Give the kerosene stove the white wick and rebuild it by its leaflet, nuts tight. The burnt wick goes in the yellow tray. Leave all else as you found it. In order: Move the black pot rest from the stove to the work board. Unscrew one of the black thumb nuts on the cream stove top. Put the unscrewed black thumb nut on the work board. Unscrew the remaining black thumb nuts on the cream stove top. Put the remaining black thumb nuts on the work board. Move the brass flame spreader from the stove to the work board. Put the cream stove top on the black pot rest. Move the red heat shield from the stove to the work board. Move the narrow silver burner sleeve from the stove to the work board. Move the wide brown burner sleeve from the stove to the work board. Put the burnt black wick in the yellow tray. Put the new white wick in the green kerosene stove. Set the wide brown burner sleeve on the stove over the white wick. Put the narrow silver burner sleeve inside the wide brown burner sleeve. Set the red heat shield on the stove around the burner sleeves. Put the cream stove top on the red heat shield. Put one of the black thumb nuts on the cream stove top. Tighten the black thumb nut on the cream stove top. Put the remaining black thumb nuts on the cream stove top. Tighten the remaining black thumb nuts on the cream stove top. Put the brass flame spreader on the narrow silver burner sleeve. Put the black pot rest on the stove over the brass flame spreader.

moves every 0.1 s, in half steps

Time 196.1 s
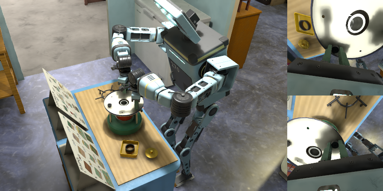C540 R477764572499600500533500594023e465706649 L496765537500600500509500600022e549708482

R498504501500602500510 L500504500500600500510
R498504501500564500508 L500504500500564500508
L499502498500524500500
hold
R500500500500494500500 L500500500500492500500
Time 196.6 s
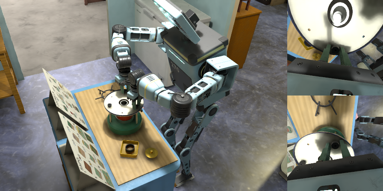C540 R477765573499600500580501560031e465705649 L496765537500600500563499578030e549709482

R500500500500456500500 L500500500500454500500
R500500500500414500500e500500500 L500500500500416500500
R500500500500396500500 L500500500500398500500e498490501
R500500500500394500500 L500500500500394500500
R500500500500394500500 L500500500500394500500
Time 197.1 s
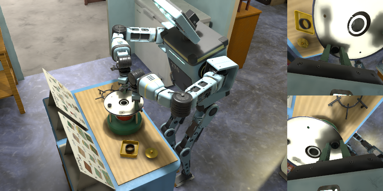C540 R477765573499600500519500598031e465706649 L496765537500600500494500600030e549708482

R499500498500394500500e500502500 L500500500500394500500
R500500500500394500500 L500500500500392500500
R502500499500394500500 L500500500500392500500
R500500500500394500500e500502500 L500500500500394500500e498492501
R500500500500392500500 L500500500500394500500
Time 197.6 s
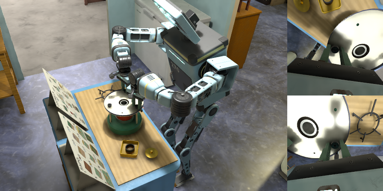C540 R477765572499600500435500576031e464707649 L496765537500600500418500557030e549707482

R500500500500392500500 L500500500500394500500
R500502500500394500500e502502499 L501500502502394499500
R500500500500394500500 L500500500500394500500
R500498500500394500500 L500500500500394500500
R500502500500394500500e499502498 L500502500500394500500e500492500
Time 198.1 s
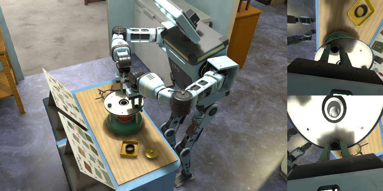C540 R477764573500600500403500475031e465708649 L496765537501600500412500452030e549706482

R500500500500394500500 L500500500500392500500
R500500500500392500500 L500500500500392500500
R500500500498392501500 L500500500500394500500
R500500500498394501500e500498500 L500500500500394500500e501488502
R500500500500402500500 L500500500500402500500
